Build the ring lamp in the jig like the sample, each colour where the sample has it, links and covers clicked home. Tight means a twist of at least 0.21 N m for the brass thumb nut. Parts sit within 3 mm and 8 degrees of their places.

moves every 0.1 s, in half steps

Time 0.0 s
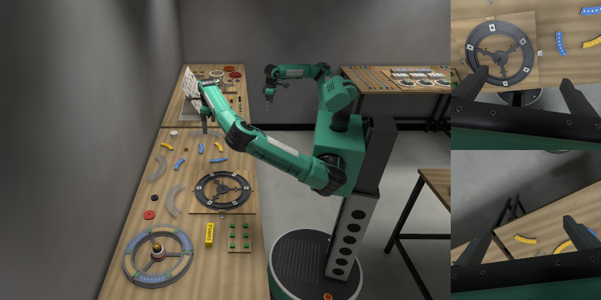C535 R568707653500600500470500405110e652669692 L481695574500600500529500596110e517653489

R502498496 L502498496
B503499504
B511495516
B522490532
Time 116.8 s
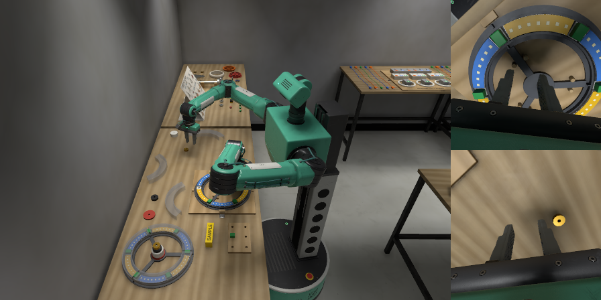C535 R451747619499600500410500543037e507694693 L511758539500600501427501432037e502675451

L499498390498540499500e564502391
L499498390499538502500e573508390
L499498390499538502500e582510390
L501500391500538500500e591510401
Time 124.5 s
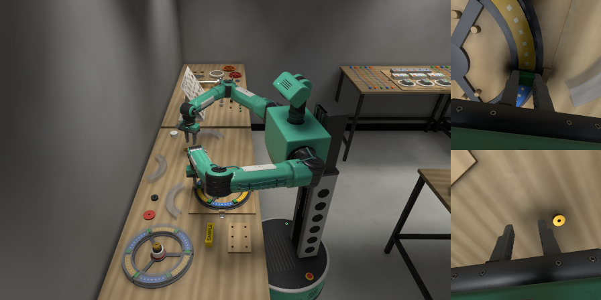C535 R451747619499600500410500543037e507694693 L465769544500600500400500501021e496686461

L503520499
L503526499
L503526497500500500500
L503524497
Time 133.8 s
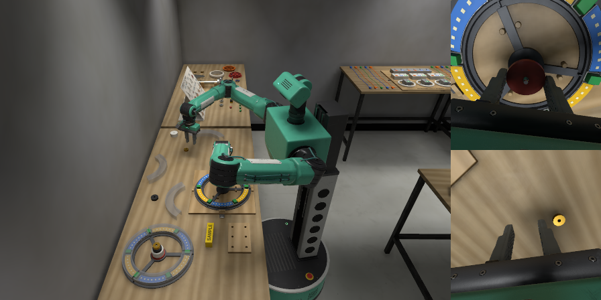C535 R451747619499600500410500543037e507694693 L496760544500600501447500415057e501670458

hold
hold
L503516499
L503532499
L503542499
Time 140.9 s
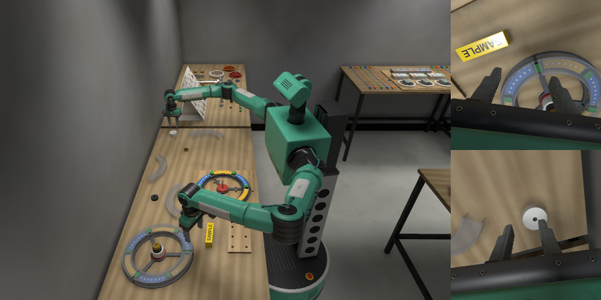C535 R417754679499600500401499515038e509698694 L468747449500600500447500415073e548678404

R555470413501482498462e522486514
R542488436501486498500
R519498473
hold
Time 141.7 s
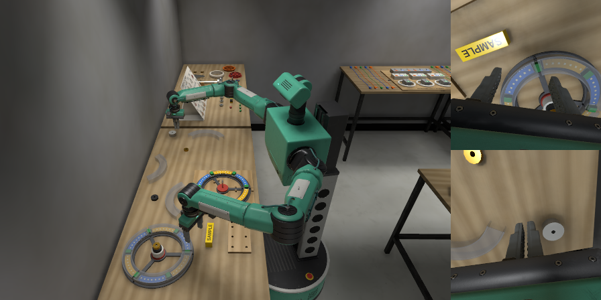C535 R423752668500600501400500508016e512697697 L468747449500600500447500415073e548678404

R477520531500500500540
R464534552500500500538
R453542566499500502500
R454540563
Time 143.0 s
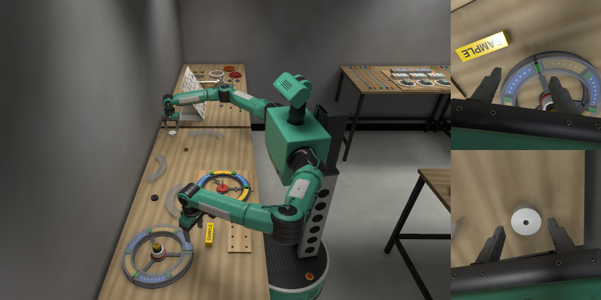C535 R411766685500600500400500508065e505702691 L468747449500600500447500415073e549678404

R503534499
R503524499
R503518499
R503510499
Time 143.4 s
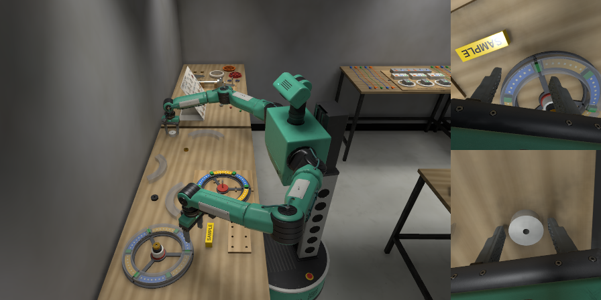C535 R411773685500600500400500508065e504704690 L468747449500600500447500415073e549678404

hold
hold
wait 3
R503494499
hold
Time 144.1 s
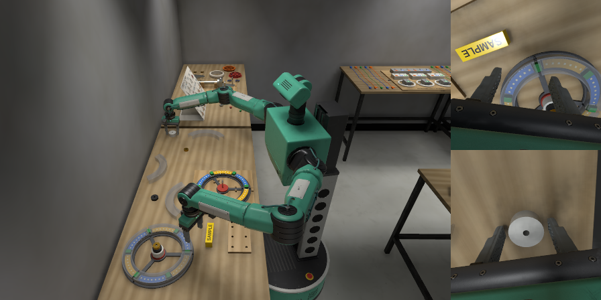C535 R411773685500600500400500508065e504704690 L468747449500600500447500415073e549678404

hold
hold
R502498501500500500460
R502498501500500500460
R503498499500500500460
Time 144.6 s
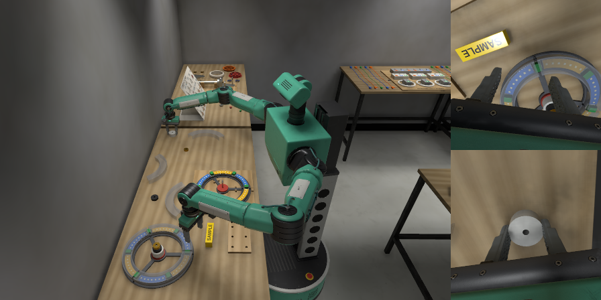C535 R411773685500600500400500508045e504704690 L468747449500600500447500415073e549678404

R503498499500500500490
R503492499500500500490
R503468499500500500490
R502436496
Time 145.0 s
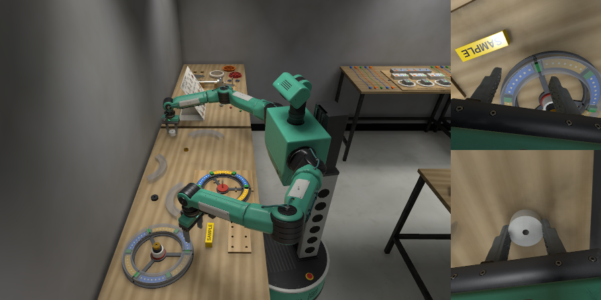C535 R411769685500600500400500508045e504704690 L468747449500600500447500415073e549678404

R508408488500496500500
R516398474500494500500e508462506
R535420446500490500500e518470515
R553452421500486500500e526480520
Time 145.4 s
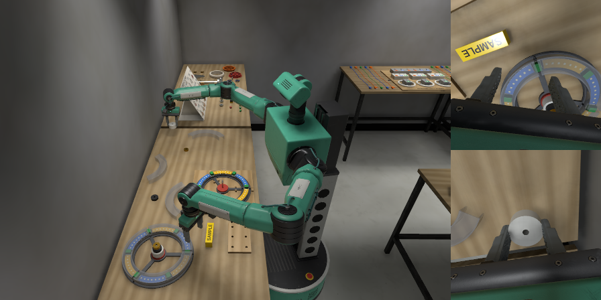C535 R416752677499600500400499502045e508697693 L468747449500600500447500415073e548678404

R562482405500482500500
R565492400500480500500
R566498398498478499500
R568500399499476497500
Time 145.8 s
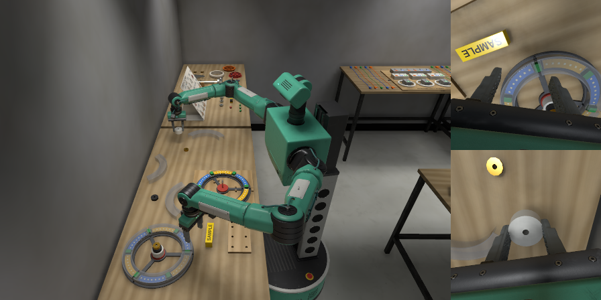C535 R428751657499600500401499487045e513696697 L468747449500600500447500415073e548678404

R567500401499476497500
R566500398498476499500
R566498398498476499500e487494490
R566498398498476499500
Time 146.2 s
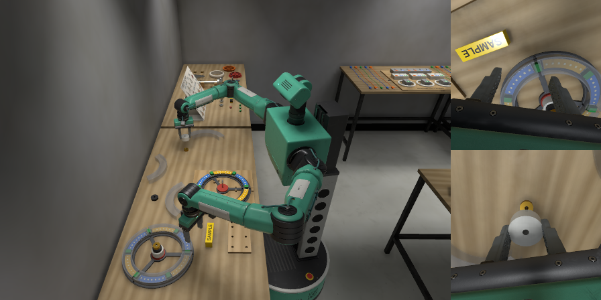C535 R441751636499600500404499470045e513696697 L468747449500600500447500415073e548678404

R565498400498476499500
R565500400500476500500
R565498400500476500500
R565498400498476499500
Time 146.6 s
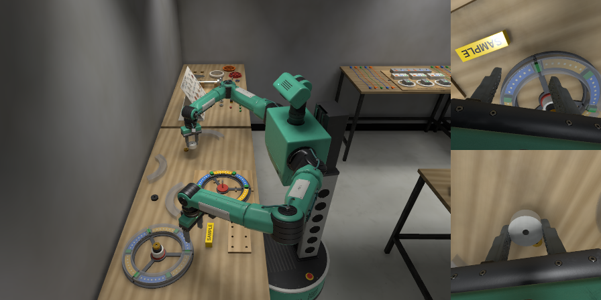C535 R454751615499600500411499455045e508696693 L468747449500600500447500415073e548678404

R565498400499478497500e454492457
R565500400499476497500e450488451
R565498400500476500500
R565498400500476500500
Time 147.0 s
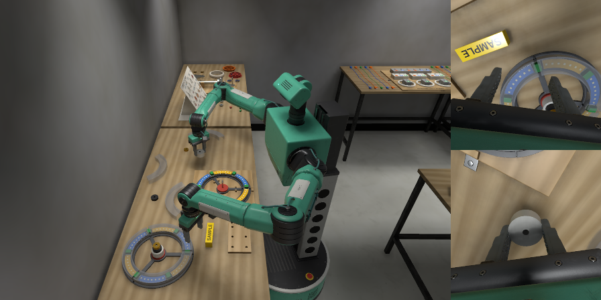C535 R467751594499600501420500440045e498694684 L468747449500600500447500415073e548678404

R565496400498476499500
R564498402498476499500
R566498402498478499500e445496414
R566498402500478500500e446488410
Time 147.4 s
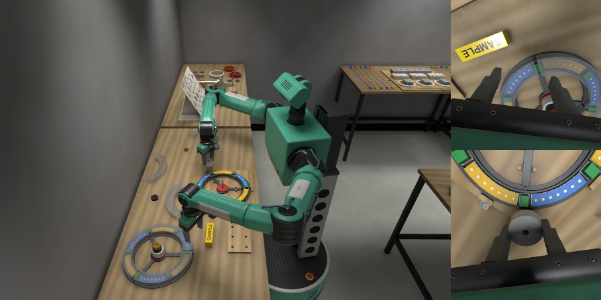C535 R479751573500600500431500428045e486693668 L468747449500600500447500415073e548678404

R564498402500482500500
R563498403500484500500
R562498405498490499500
R560498411498494499500
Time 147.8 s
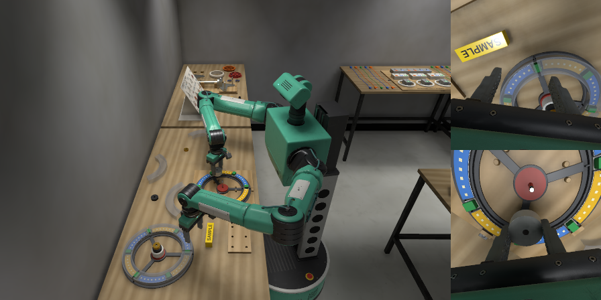C535 R492751552500600500438500421045e476692646 L468747449500600500447500415073e549678404

R547500429
R533500451499498502500
R517500477
hold
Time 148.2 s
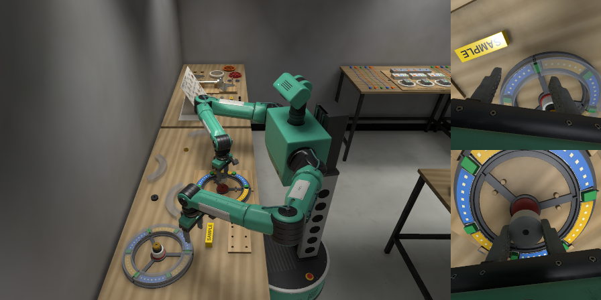C535 R497751543499600500439499421045e472692632 L468747449500600500447500415073e548678404

R503498503498500499500
hold
R501500503
R500510504
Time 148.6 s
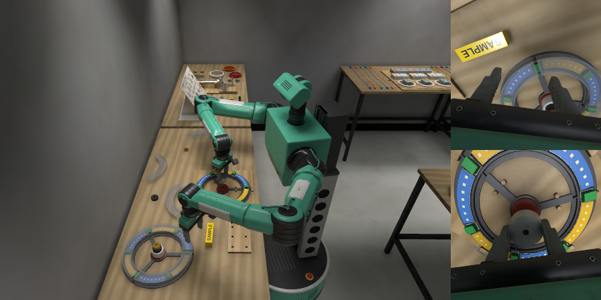C535 R497751543499600500439499420045e472692633 L468747449500600500447500415073e549678404

R499518506
R499520506
R500518504498500499500
R501518503
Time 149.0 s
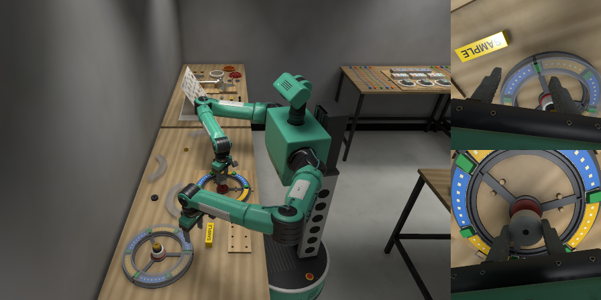C535 R497756544500600499439499420045e472695633 L468747449500600500447500415073e549678404

R502516501e500508496
R502510501e500502496
R503502503500500500500e501500498
R503500503e501502503
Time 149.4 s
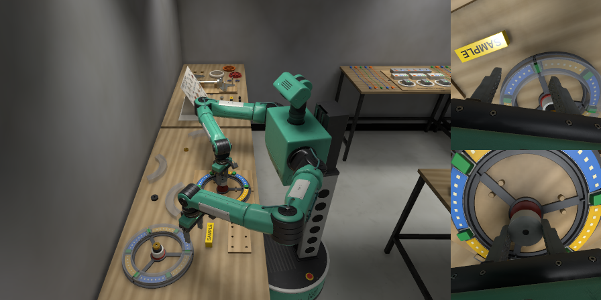C535 R497758544500600499439500420045e472696633 L468747449500600500447500415073e548678404

hold
hold
hold
hold
R501500503
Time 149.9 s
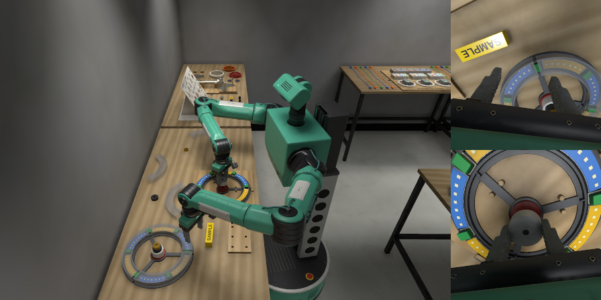C535 R497758544500600499439499420045e472695633 L468747449500600500447500415073e549679404

R500500504
hold
hold
R503520503
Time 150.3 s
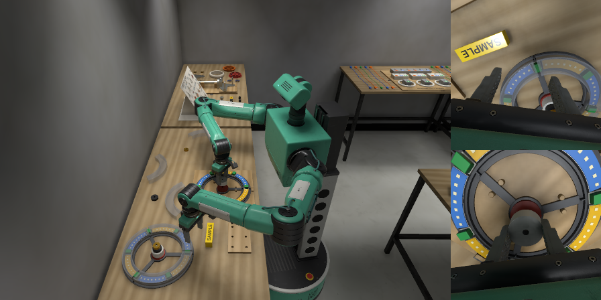C535 R497758544500600499439499420045e472696634 L468747449500600500447500415073e549679404

R503540503
R503544503
R503532503
R503516503
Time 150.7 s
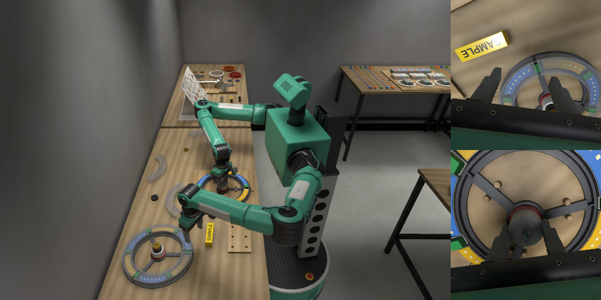C535 R497766544500600499439499420045e472700633 L468747449500600500447500415073e549679404

hold
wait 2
R501498503
hold
hold
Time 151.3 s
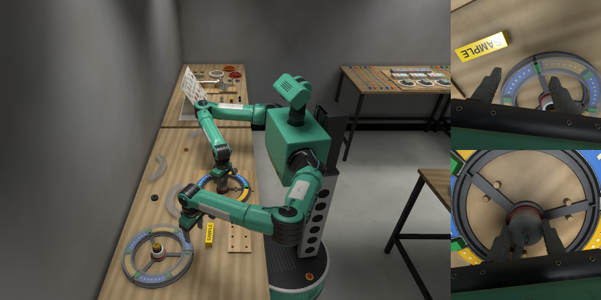C535 R497766544500600499439499420045e472701633 L468747449500600500447500415073e549679404

hold
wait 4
R501498503500500500512
hold
hold
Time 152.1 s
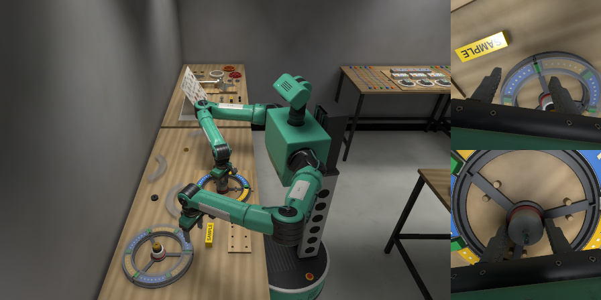C535 R497766544500600499439500420057e472700633 L468747449500600500447500415073e549679404

hold
R502494501
R499472502
R488450501500498500500
R456444496500494500500
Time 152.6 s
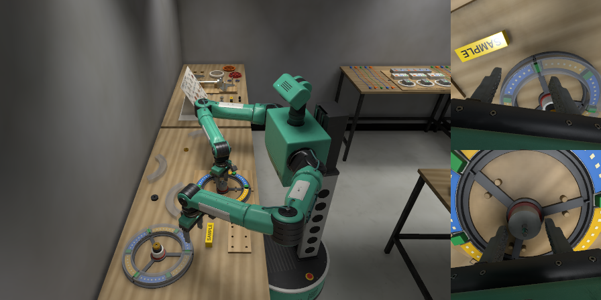C535 R496761544500600499440499420057e472698634 L468747449500600500447500415073e549679404

R423458490500490500500
R402476484500486500500
R395492484500482500500
R393498485499478502500
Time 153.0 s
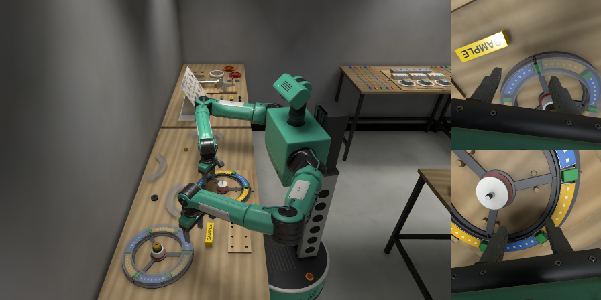C535 R477755541501600500448500415057e472696634 L468747449500600500447500415073e549679404

R393500485499478502500
R393500485499478502500
R391500484499478502500e495502467
R394498483499478502500e495498458
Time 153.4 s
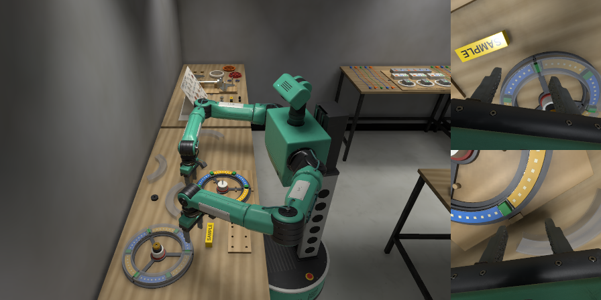C535 R455755538501600500462500408057e471697630 L468747449500600500447500415073e549679404

R391498484501478503500
R391500484501476503500
R393498485499476502500
R393498485499478502500
